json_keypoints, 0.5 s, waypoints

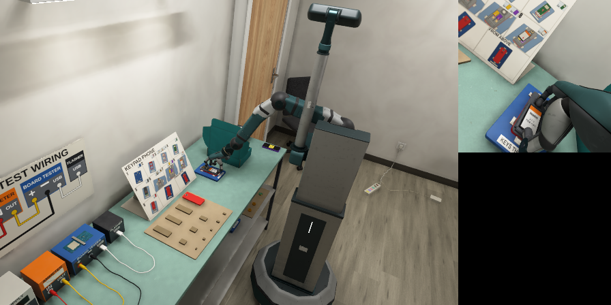R -65 631 35, -15 0 -99, 4 100 -1, 33, tips 15 14 110, 16 79 112, 6 45 63. Base. Camera -1442 37 1150, 79 29 -55, 40 -91 9
{"arm": {"points": [-46.7, 631.3, 153.4, -65.8, 604.2, 35.1, -63.7, 657.4, 34.5], "thumb": [15.3, 13.9, 110.4], "index": [15.7, 79.5, 111.7], "middle": [6.4, 44.6, 63.3]}, "base": [0.0, 0.0, 0.000]}

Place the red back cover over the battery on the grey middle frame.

{"arm": {"points": [-39.8, 630.7, 175.5, -59.0, 603.4, 57.1, -56.6, 657.4, 56.6], "thumb": [15.3, 12.9, 110.4], "index": [14.7, 80.8, 111.9], "middle": [6.4, 43.5, 73.4]}}
